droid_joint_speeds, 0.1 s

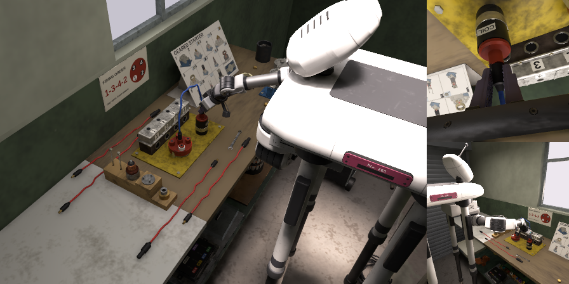R joints 99 103 -105 121 -110 43 -137, 673 -298 130, 55 -10 -83, 18 98 0, 16. Torso joints 668. Base. Camera 30 824 1145, 34 -65 -68, -87 -49 4

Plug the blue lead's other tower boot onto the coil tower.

[0.00, 0.00, 0.00, 0.00, 0.00, 0.00, 0.00, 0.71, 0.000, 0.000, 0.000, 0.00]
